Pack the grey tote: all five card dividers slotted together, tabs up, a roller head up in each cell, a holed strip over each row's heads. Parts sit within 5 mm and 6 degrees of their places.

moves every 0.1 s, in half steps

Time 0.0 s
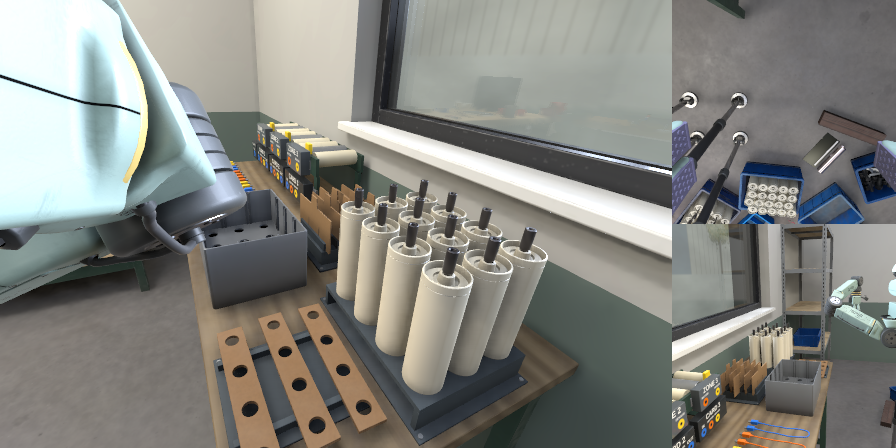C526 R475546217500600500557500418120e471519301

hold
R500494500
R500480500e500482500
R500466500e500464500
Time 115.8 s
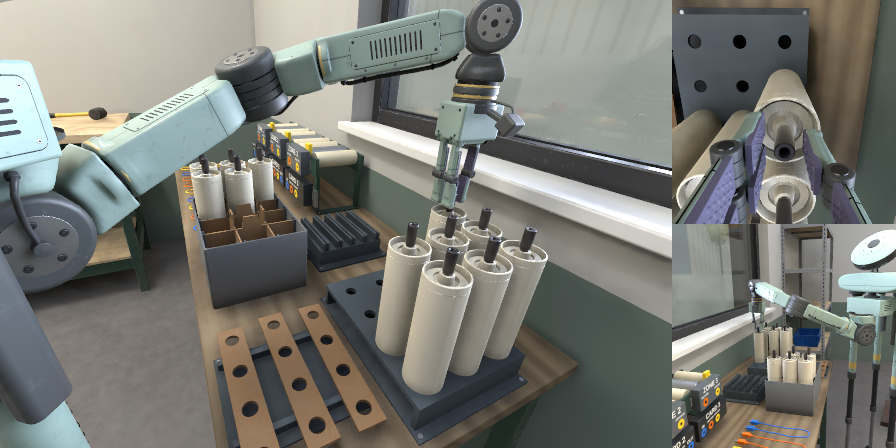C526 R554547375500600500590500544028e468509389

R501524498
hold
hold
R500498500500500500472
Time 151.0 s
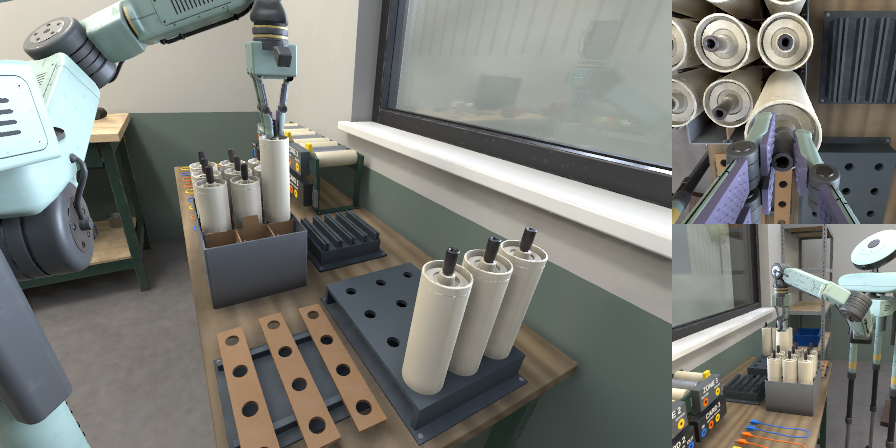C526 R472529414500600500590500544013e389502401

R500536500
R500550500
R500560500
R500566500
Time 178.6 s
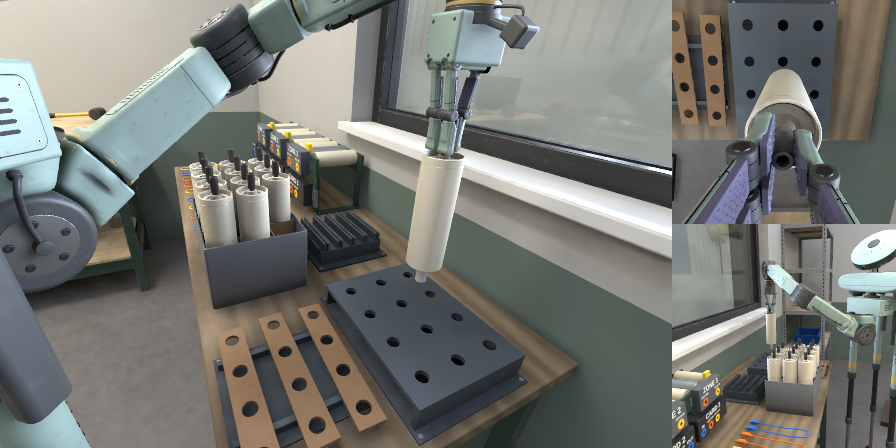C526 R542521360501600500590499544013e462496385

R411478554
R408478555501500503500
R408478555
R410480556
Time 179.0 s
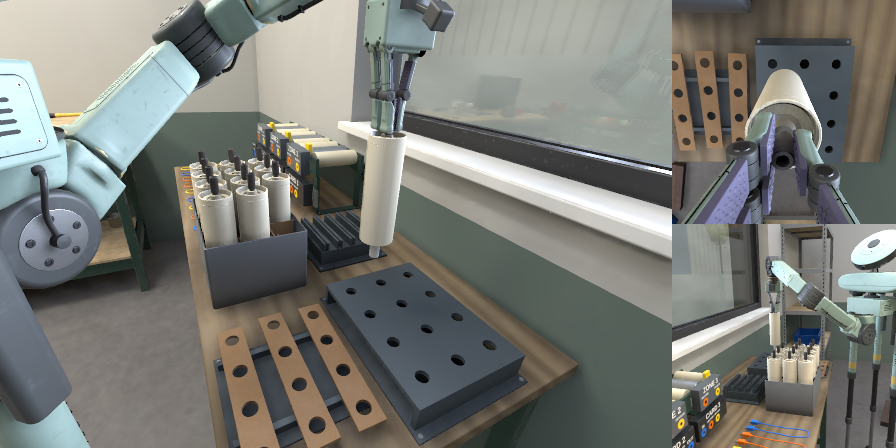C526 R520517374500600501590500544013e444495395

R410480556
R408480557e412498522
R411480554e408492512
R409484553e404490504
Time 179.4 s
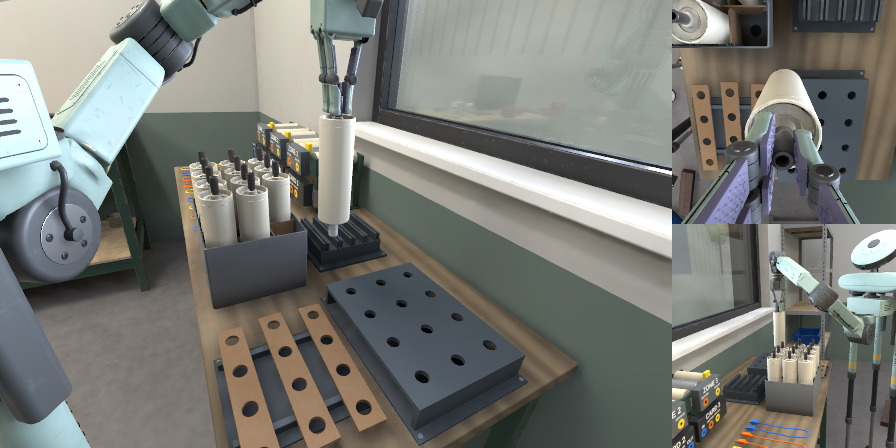C526 R503513384500600501590500544013e425494400

R408490555e404494500
R410494558e405498496
R419500550e418502497
R433506541e432506498
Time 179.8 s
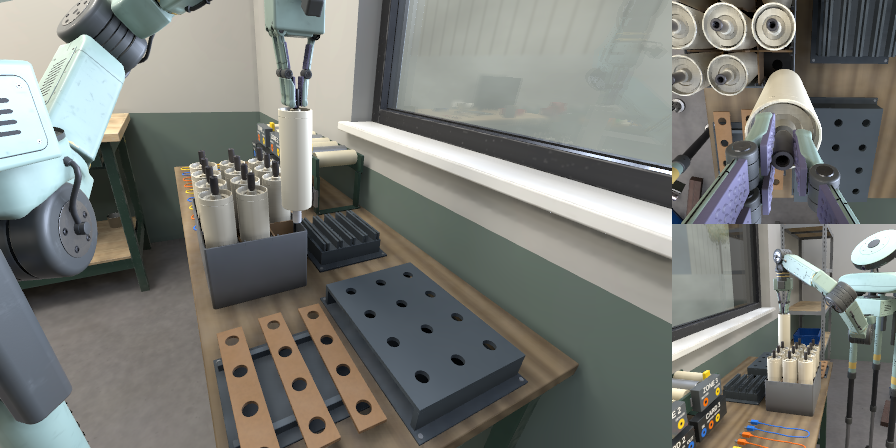C526 R483513397500600501590500544013e405494400

R458518525e455512500
R481526512e477514504
R494518504e490510505
R500506500e497502501
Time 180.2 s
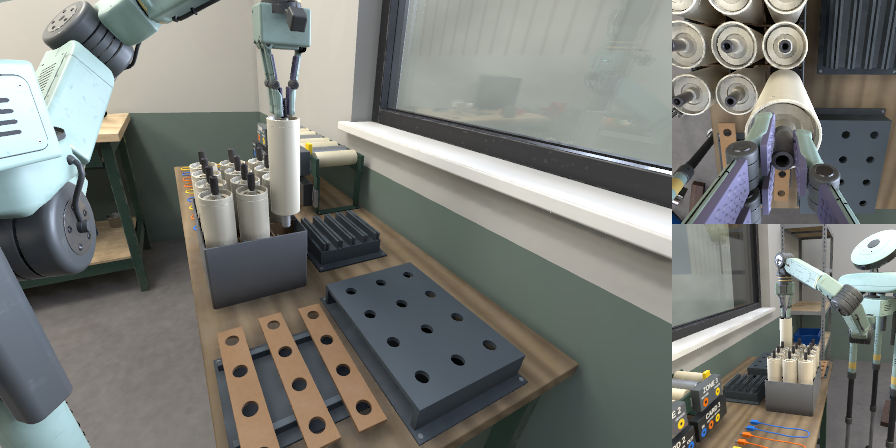C526 R479517399499600501590500544013e399496401

hold
hold
R500508500
R499518497
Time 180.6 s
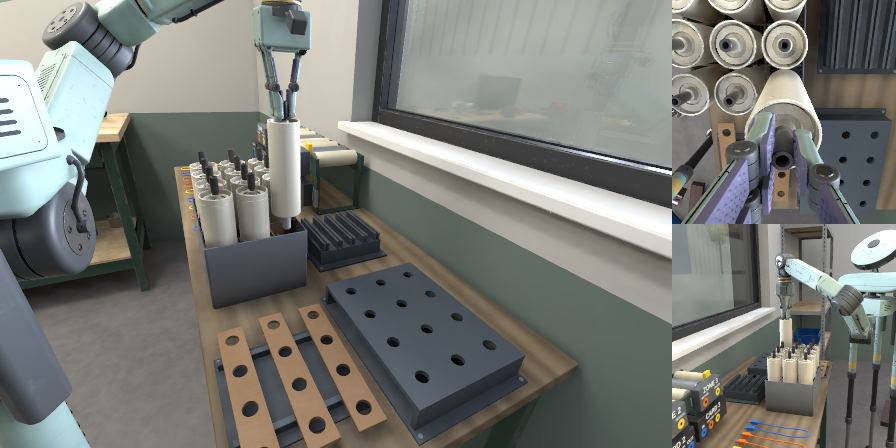C526 R479519399500600501590500544013e398497401

R499522497
R498522499
R498524499
R500524500
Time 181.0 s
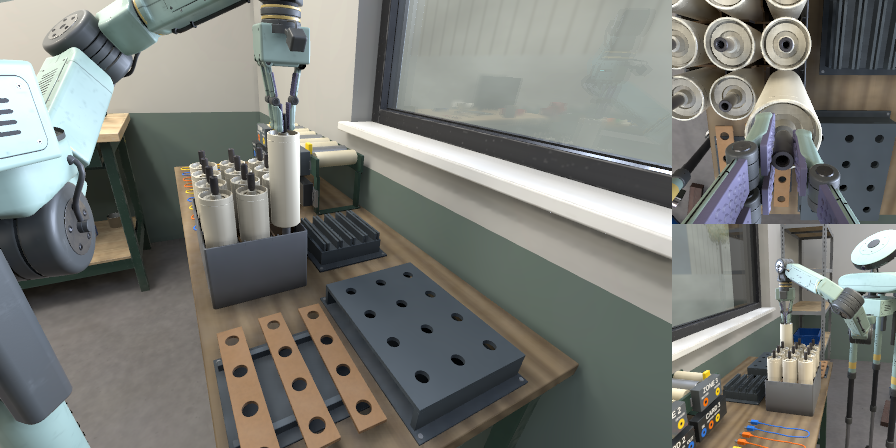C526 R479524399500600501590500544013e397499402

R500526500
R500524500
R500524500
R500524500
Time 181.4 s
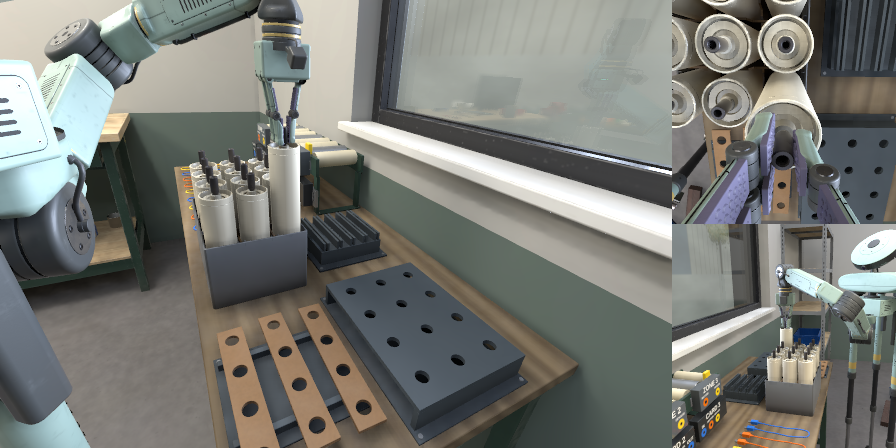C526 R479530399500600501590500544013e395502403

R500536500
R500550500
R498562499
R498566499
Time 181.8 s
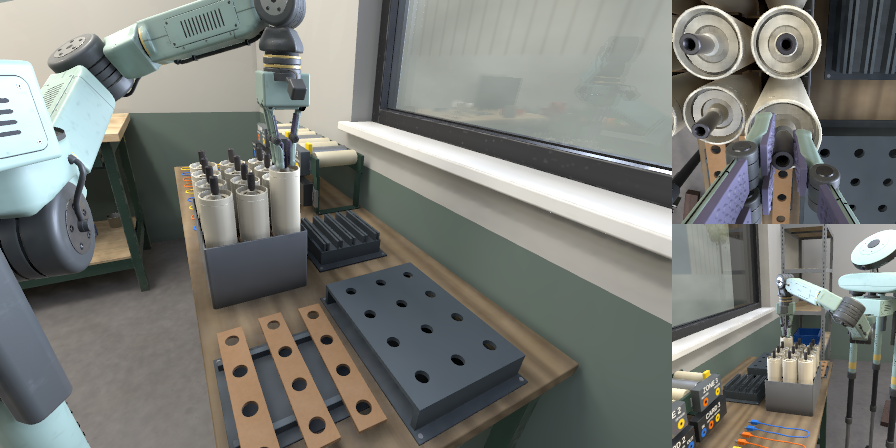C526 R479542399499600501590500544013e393507405

R500556500
R500546500500500500515
R500524500
hold
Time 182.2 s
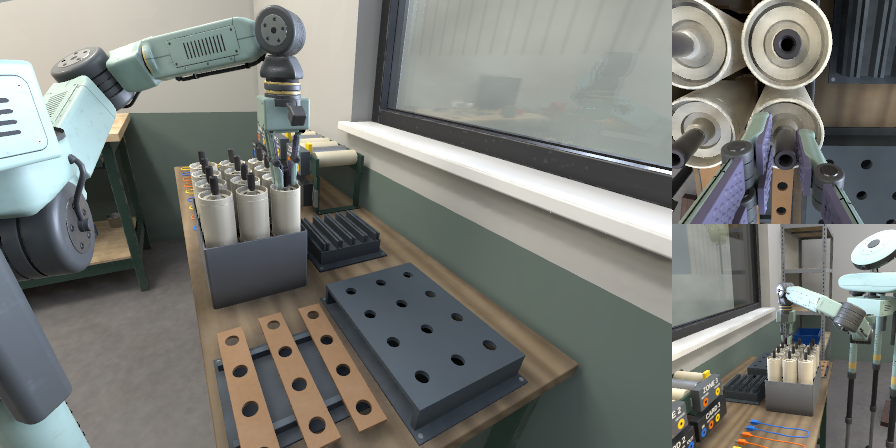C526 R479550399500600501590500544021e392512407

R500500500
hold
hold
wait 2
R500486500
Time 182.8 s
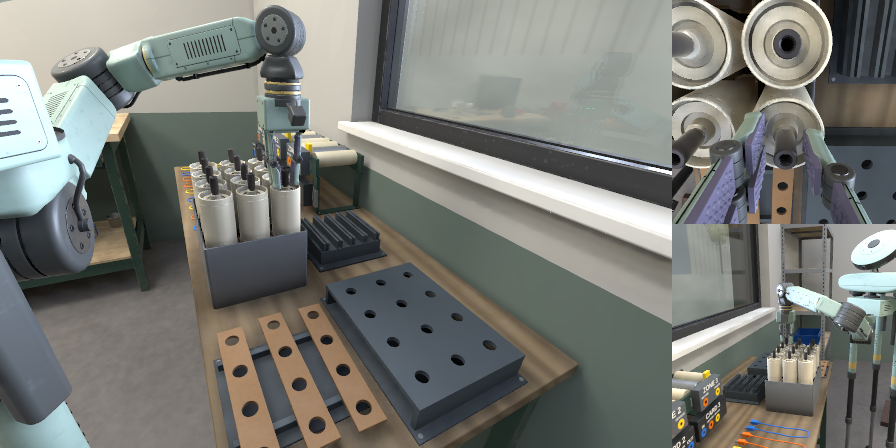C526 R479550399500600501590500544028e392512407

R500472500
R501458498
R501454498
R500458500
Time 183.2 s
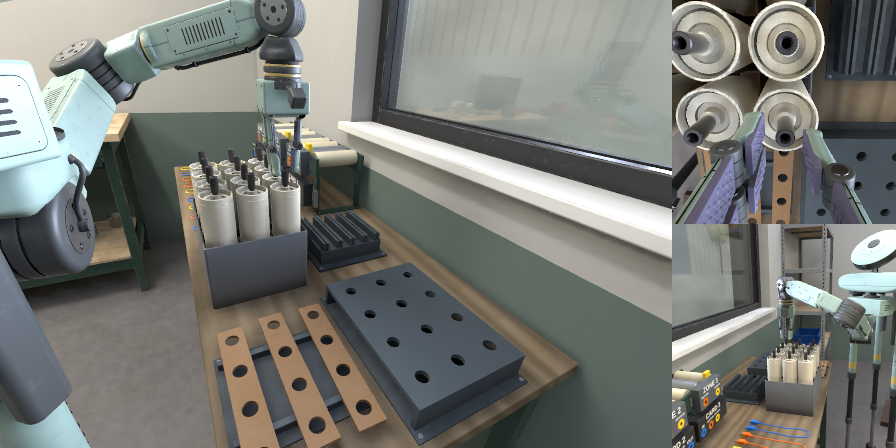C526 R479542399500600501590500544028e393508406

R500472500
R500484500
hold
hold
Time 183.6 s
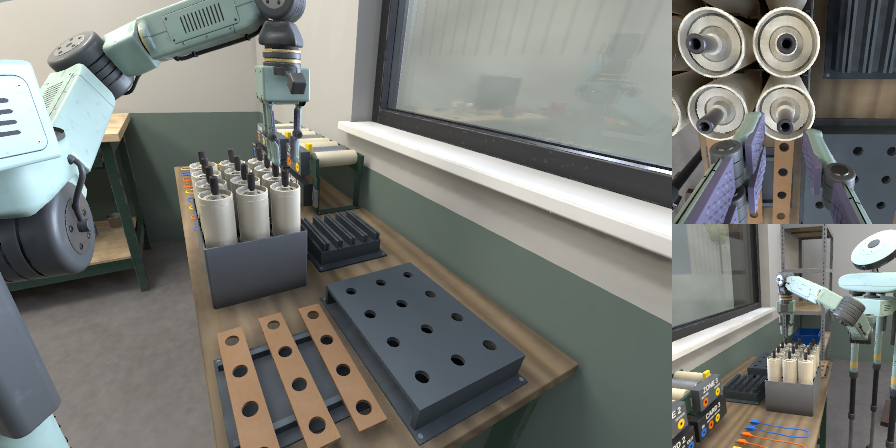C526 R479538399500600501590500544028e394506405

hold
B497500500
B486499500
B472497500
B458495500
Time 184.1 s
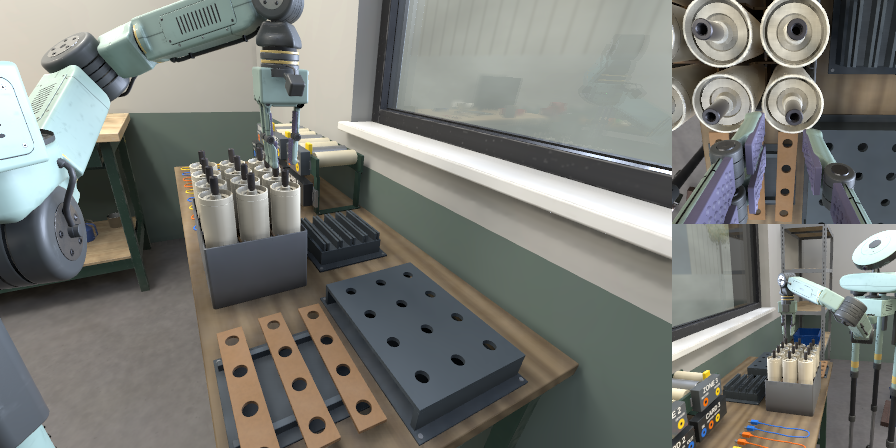C526 R478539394499600500590500544028e393507400

B448494500
B441494500
B440494500
B444494500
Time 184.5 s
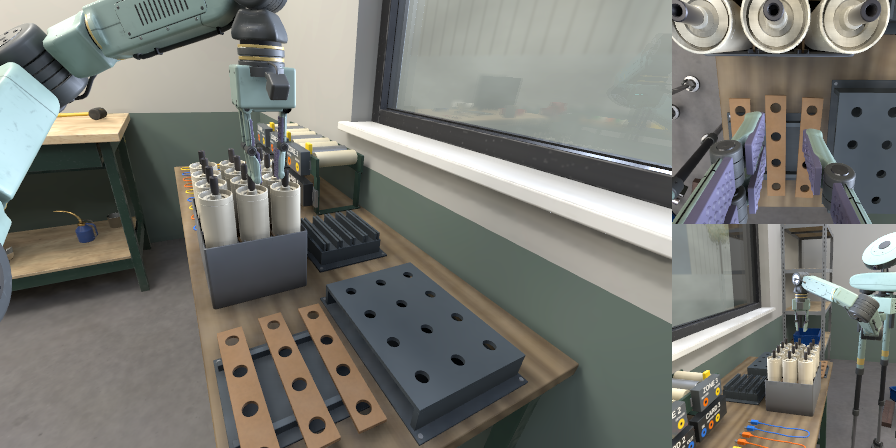C526 R475538369500600501590500544028e390506376

B452494500
B464496500
B479498500
hold
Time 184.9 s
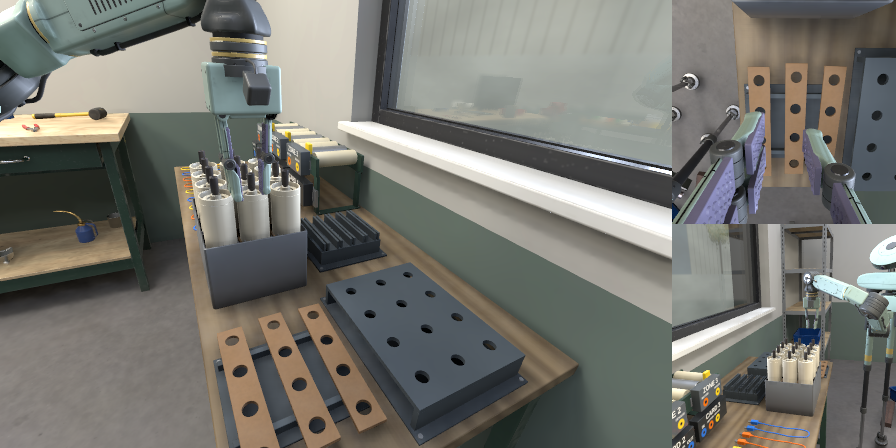C526 R473538352500600501590500544028e388506359

hold
hold
hold
hold
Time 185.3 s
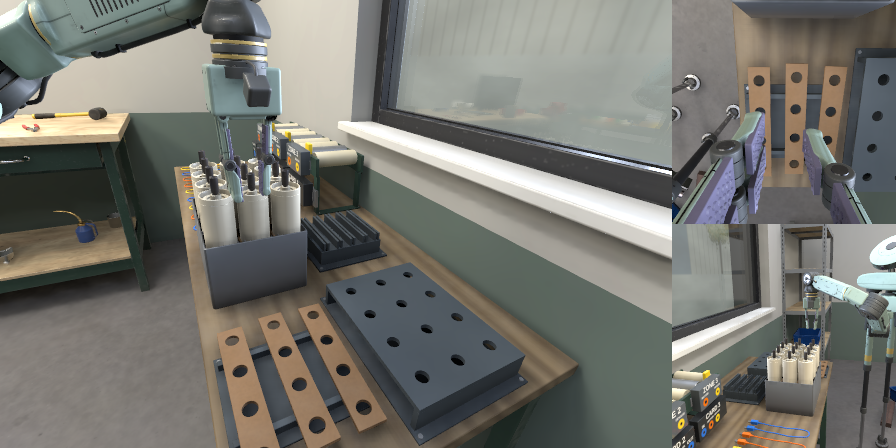C526 R473538353500600501590500544028e388506360

hold
R517502496498504499525
R534506489498506499500
R542528486
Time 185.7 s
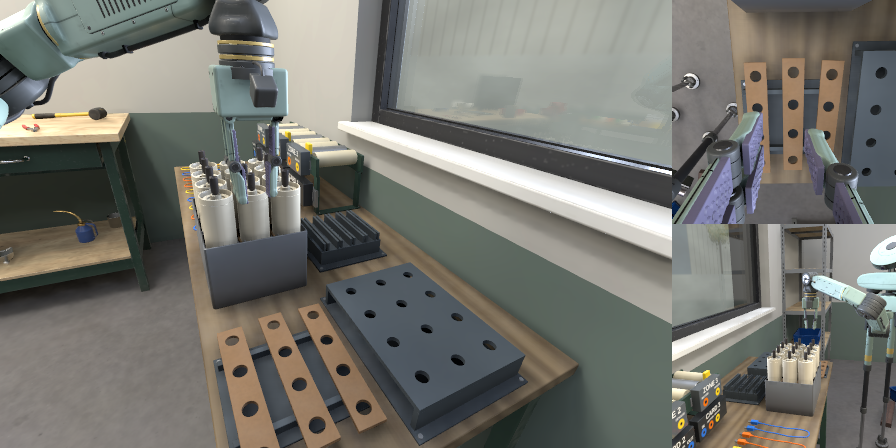C526 R475538352500600500590500543031e391506361

R544554485500502500500
R549574484
R553580484
R552582481
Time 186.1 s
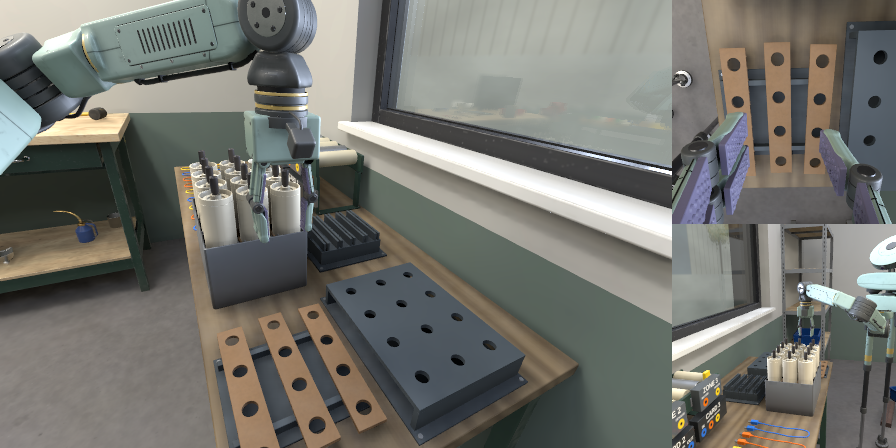C526 R487553349499600500591501541053e400510364

R552582481
R554582482
R554582482
R549586484
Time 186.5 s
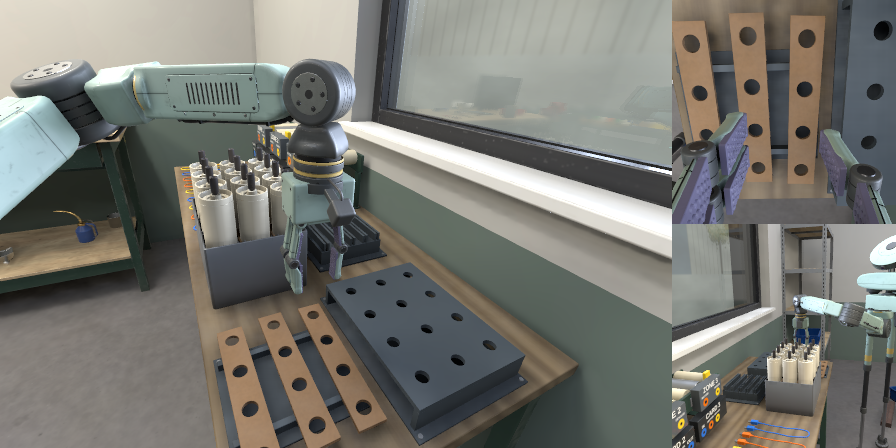C526 R497569345499600500591501541053e411517367

R542586486
R531584491
R520580493
R510562497
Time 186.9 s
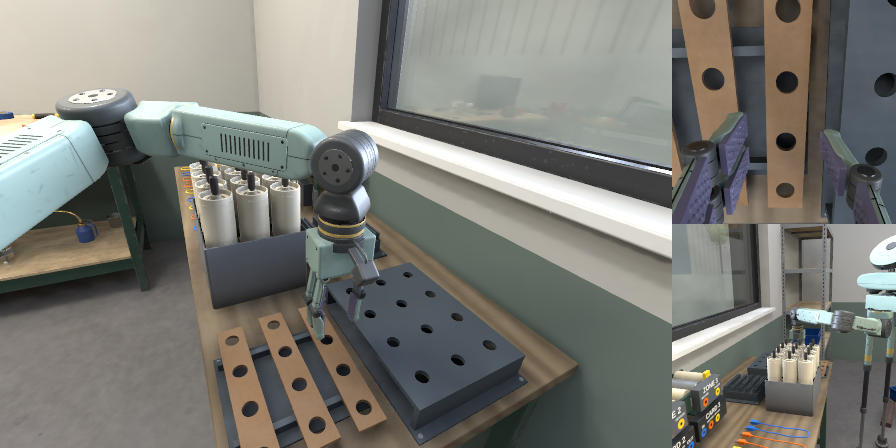C526 R505590342499600500591501541053e419525368

R503542499
R500520500
R500506500
hold
hold
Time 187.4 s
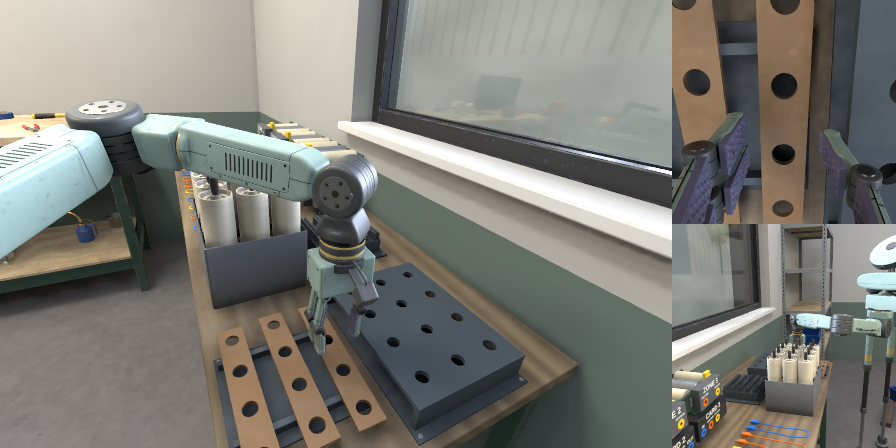C526 R506595342500600500591500541053e420528369

R500522500
R500542500
R498548499500502500500
R498542499
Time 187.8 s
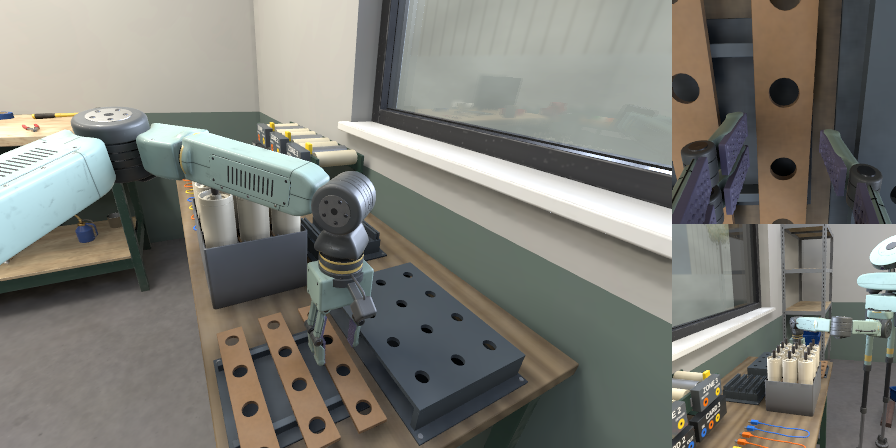C526 R506601342500600500591500541053e420531370

R500526500
hold
hold
R501498498500500500487
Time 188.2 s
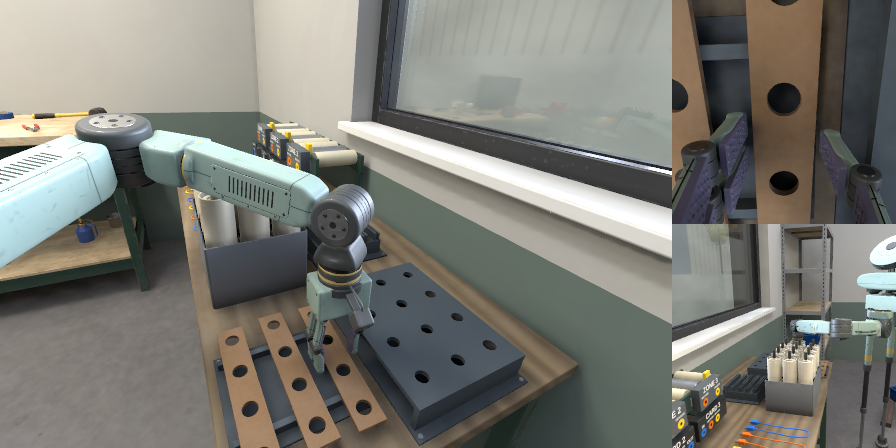C526 R506605342500600500591500541053e420533370

R500500500
R500500500
hold
hold
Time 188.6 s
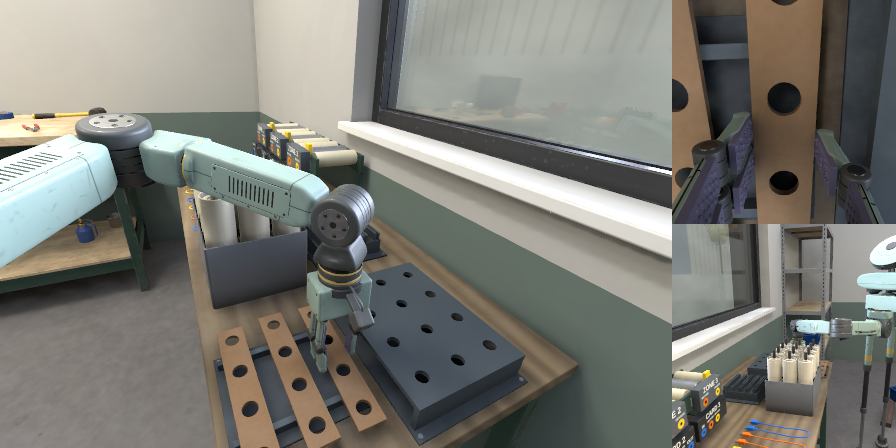C526 R506605342500600500591500541044e420533370

hold
R500478500
R500452500500498500500
R500424500
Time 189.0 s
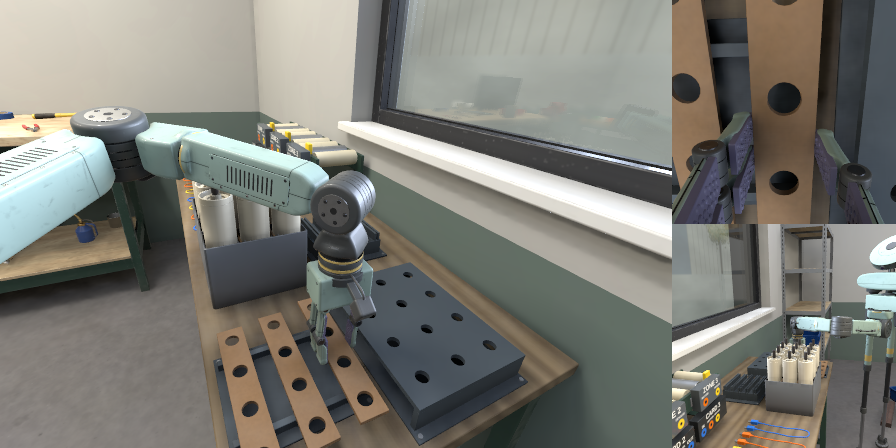C526 R506599342500600500591500541044e420530369

R500406500
R500394500500498500500
R500390500
R500392500
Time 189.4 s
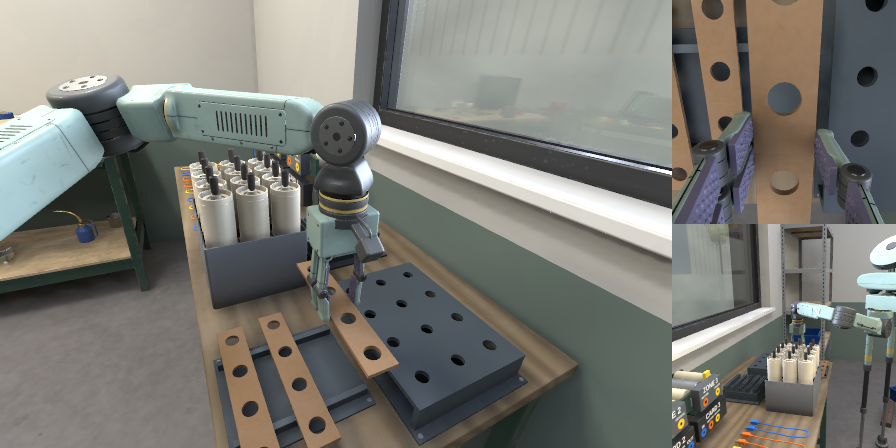C526 R506579342501600500591500542044e419520367

R500392500
R499390504500498500500
R496392509
R488400525499498502500
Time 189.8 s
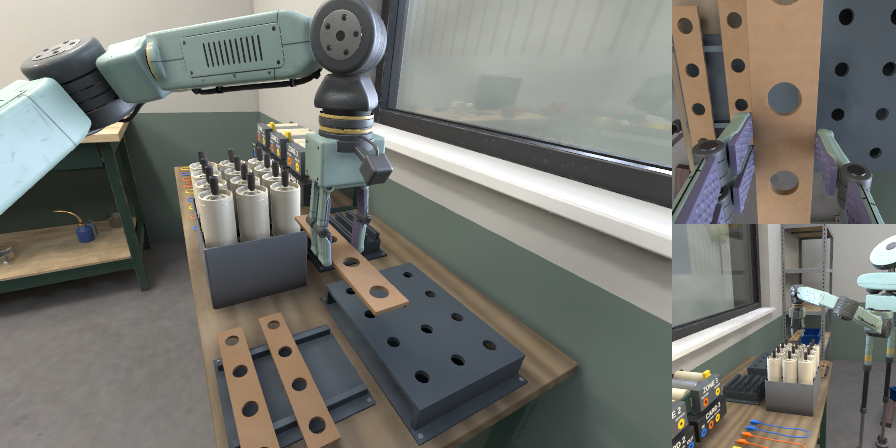C526 R505552344501600500590499543044e418510363

R479408543499498502500
R469430565
R460450583
R455474596
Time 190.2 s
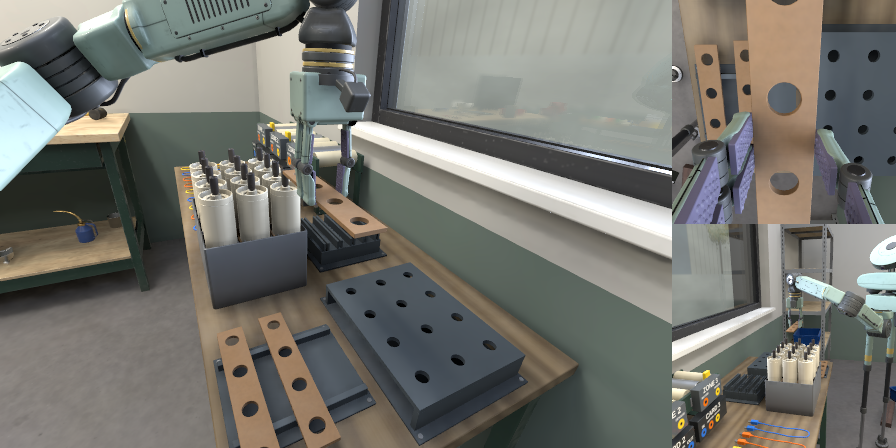C526 R498538358500600499590500544044e413505362

R453490600
R452500599
R451500601
R452500599
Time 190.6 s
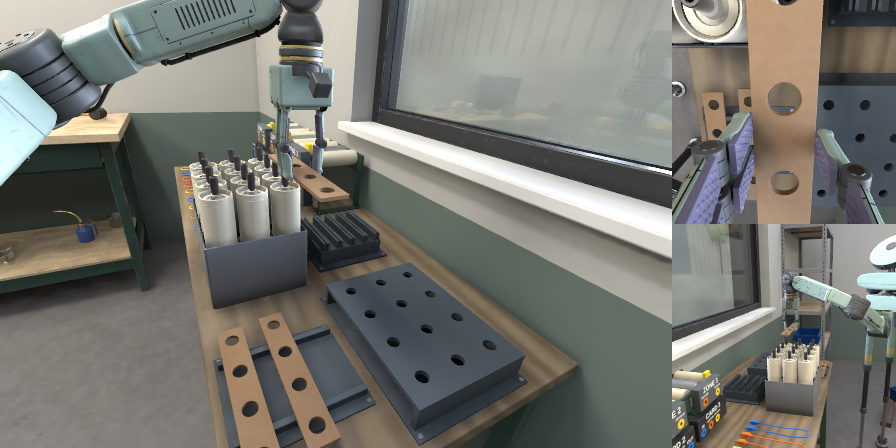C526 R488538380500600499590500544044e405508363

R452502599
R452502599
R452500599
R454500598
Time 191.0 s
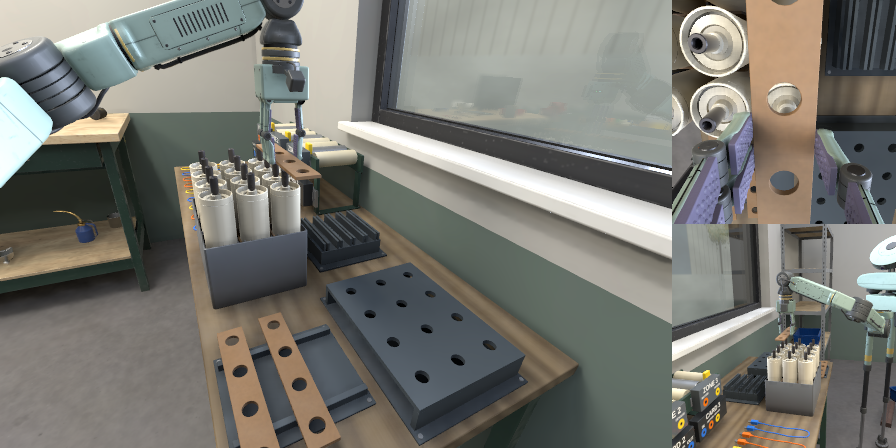C526 R477538401500600499590500544044e402510364

R455502596
R457502591
R464502578
R475510555
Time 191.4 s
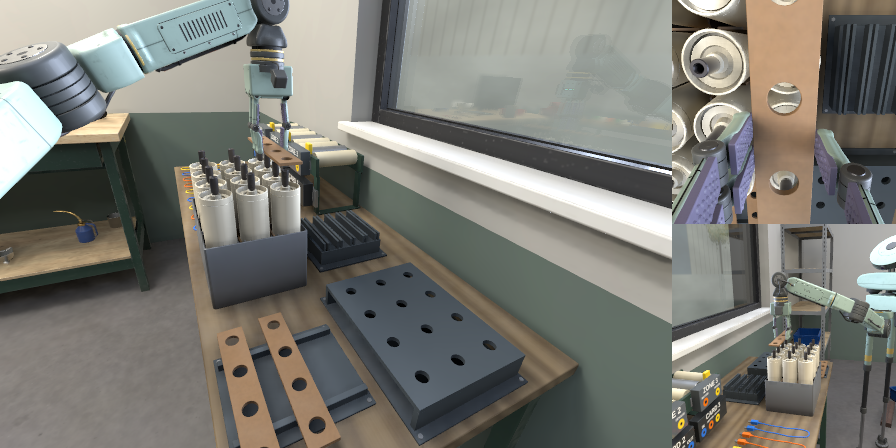C526 R468538419500600499590500544044e405511365

R489518530
R497514514
R499504504
hold
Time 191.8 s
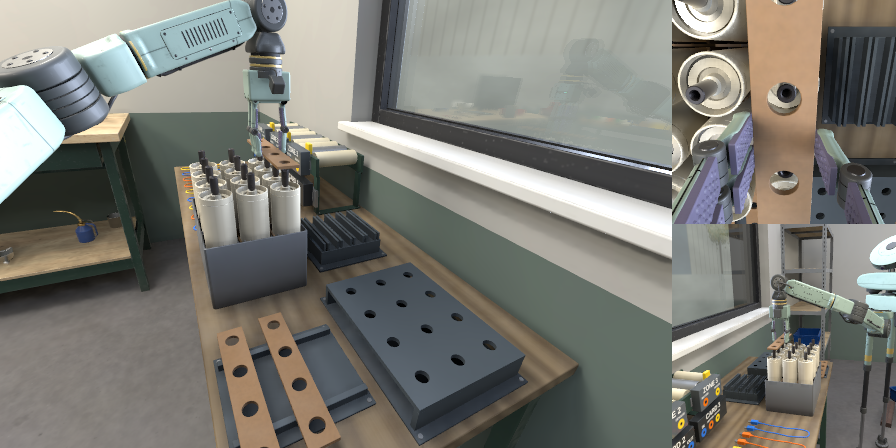C526 R467540422500600500590500544044e406513365

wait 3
R502500501
R503500499
hold
hold
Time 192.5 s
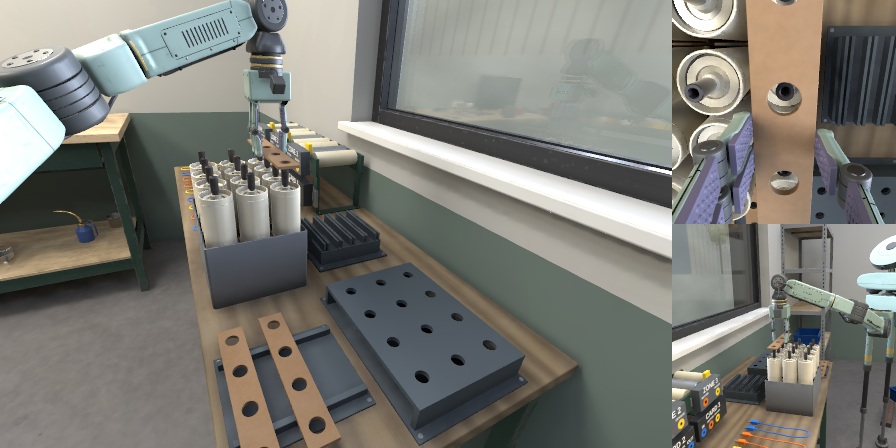C526 R468540422500600500590500544044e406513365

hold
R499510502
R501522503
R502530501
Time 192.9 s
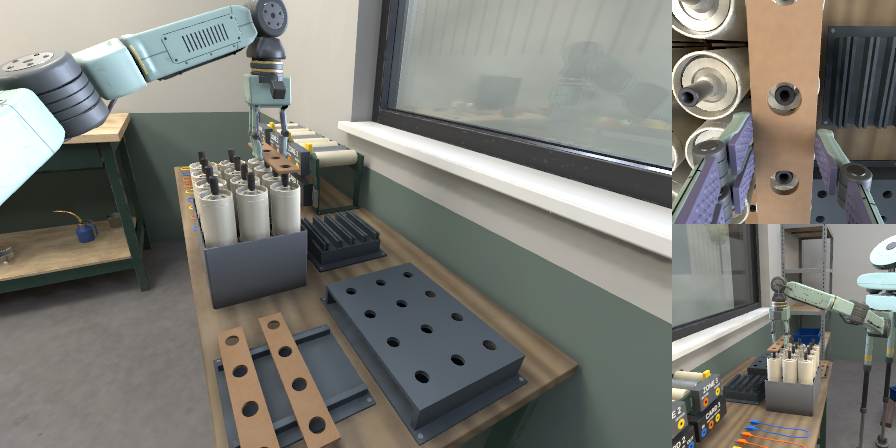C526 R468543422500600500590500544044e405514365

R500532500
R498534499
R500534500500500500510
R500520500500500500506
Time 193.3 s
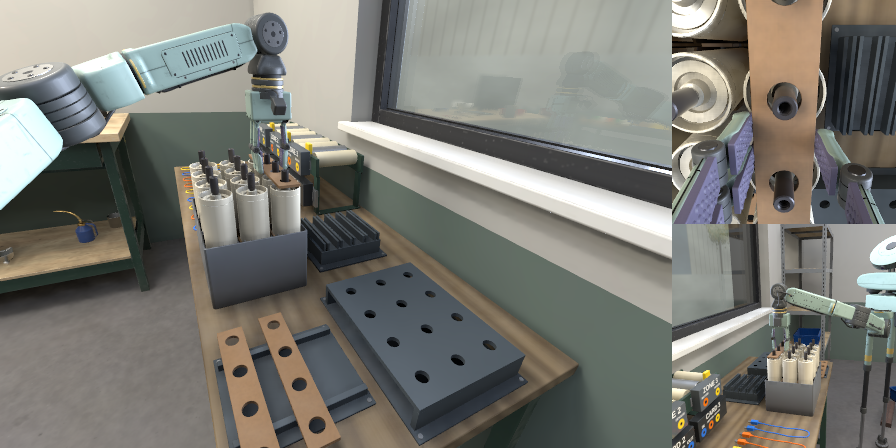C526 R468550422500600500590500544046e403517367

R500506500
hold
hold
hold
R500478500500500500503
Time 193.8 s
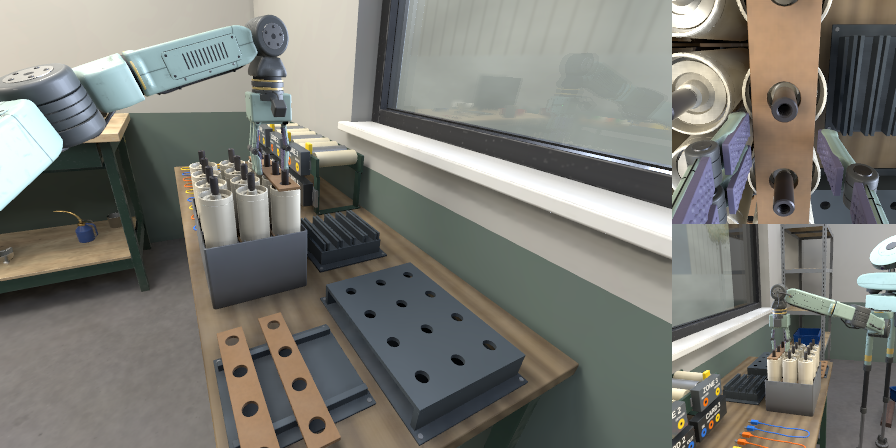C526 R468550422500600500590500544050e402518367

R501454498
R503436493
R505434481
R511454455
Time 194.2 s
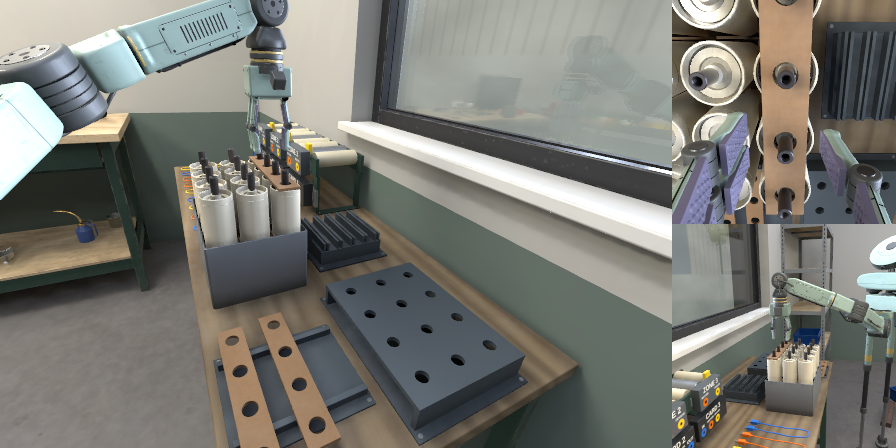C526 R469537419500600500590500544053e406512365

R516480429
R522494408
R527500397
R526504392
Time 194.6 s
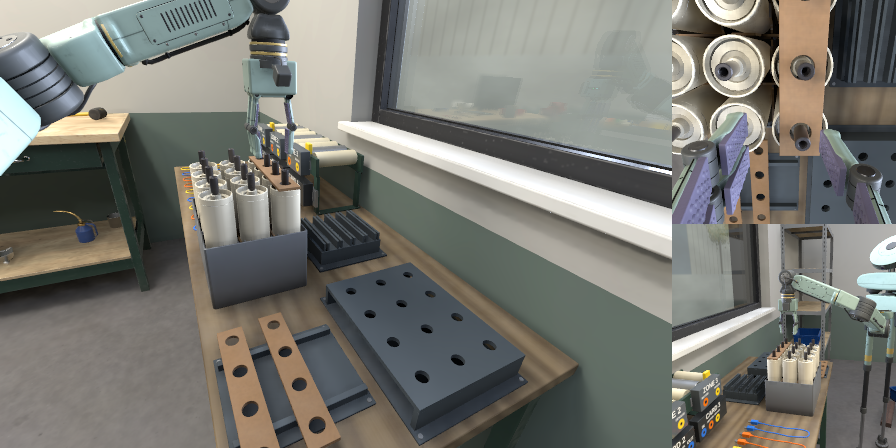C526 R474536399500600501590500544053e399510363

R525504394498498499500
R525508394
R528514393
R527528397
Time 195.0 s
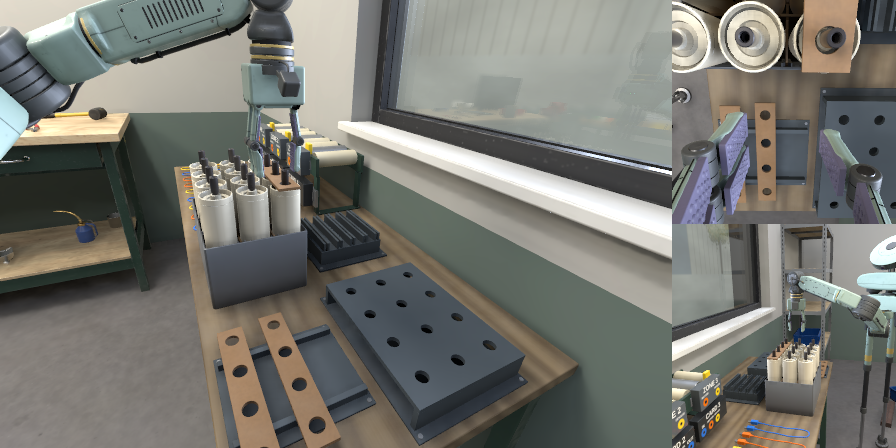C526 R478538379500600501590500544053e395508362

R524544402
R521560412
R520574420
R518584430498500499500
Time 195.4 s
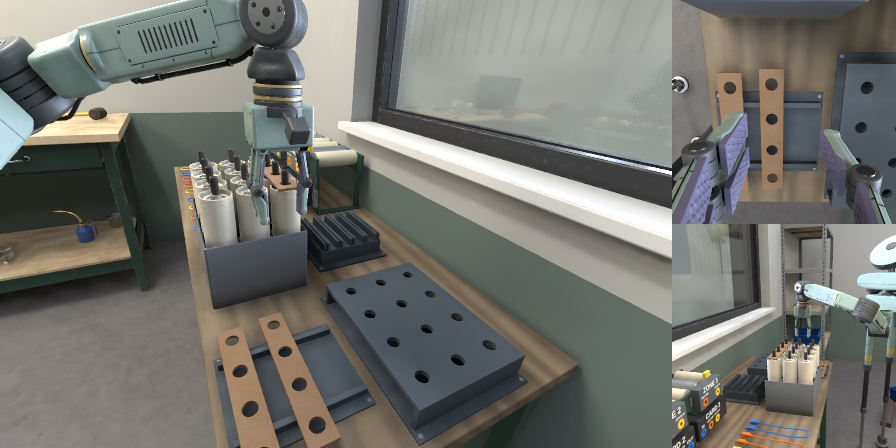C526 R483552358500600501590500544053e395511363

R517590432
R517588434
R516588435
R515590437
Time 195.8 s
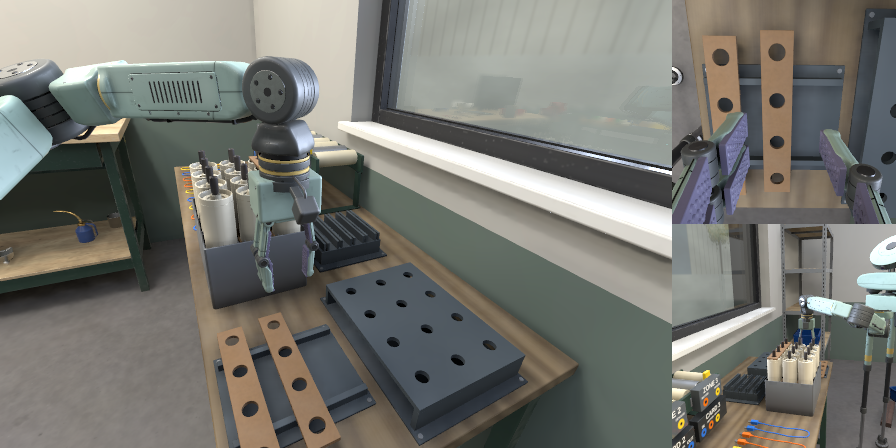C526 R487571344500600500590500544053e399517366

R513590443
R511592455
R507590471
R504572484
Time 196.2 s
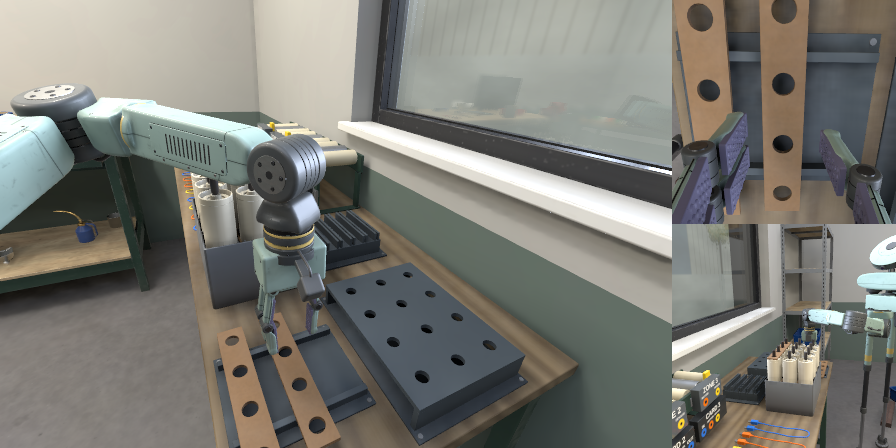C526 R489588336500600500590500545053e404524369

R502552494
R500524500
hold
R500500500
hold
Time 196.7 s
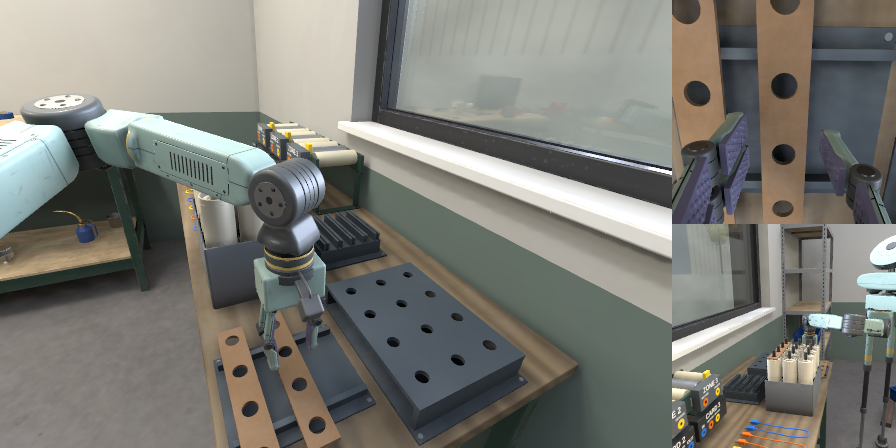C526 R489595335500600500590500544053e405527369

R500504500
R500520500
R500540500
R500548500
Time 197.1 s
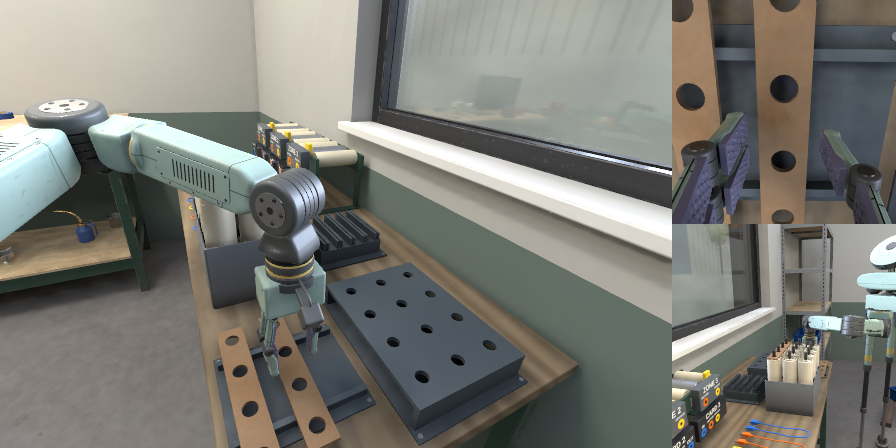C526 R489600335500600500590500544053e406529370

R500542500
R500524500
hold
hold
R500498500500500500487
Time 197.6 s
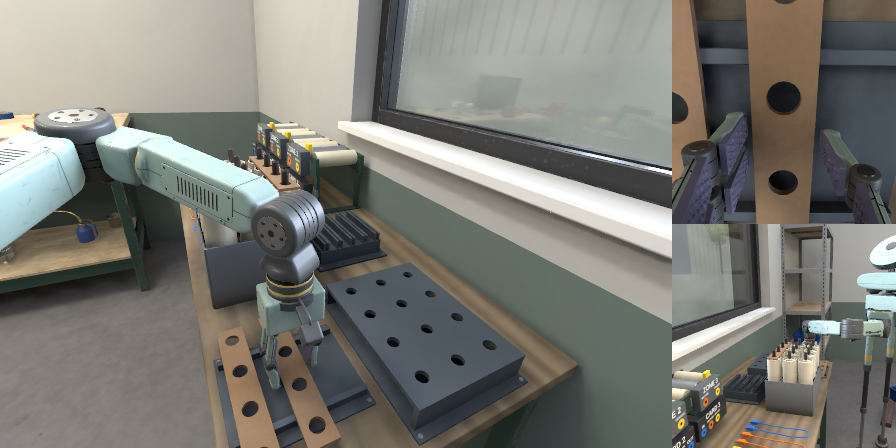C526 R489605335500600500590500544053e406532370

hold
R500500500
hold
hold
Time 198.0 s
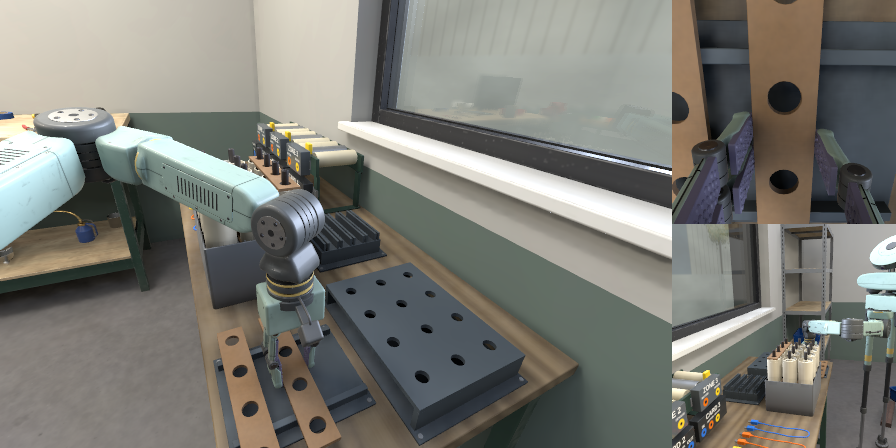C526 R489605335500600500590500544044e406532370

hold
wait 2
R500478500
R500454500
R500426500
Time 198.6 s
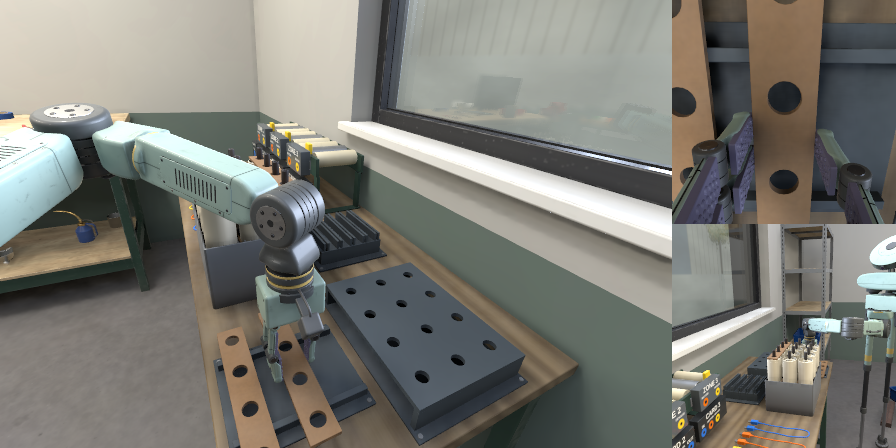C526 R489601335500600500590500544044e406529370

R500406500
R500396500
R500392500
R500392500
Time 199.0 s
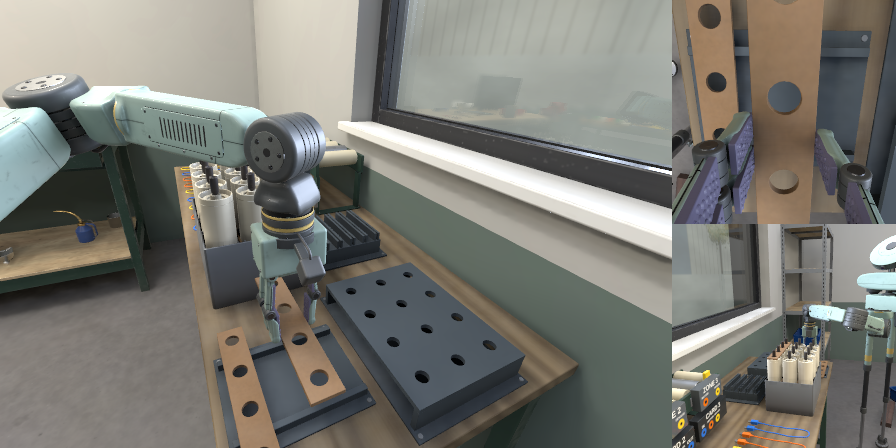C526 R489579335500600500590500544044e404519367

R500392500
R499392504
R496394509
R489396524
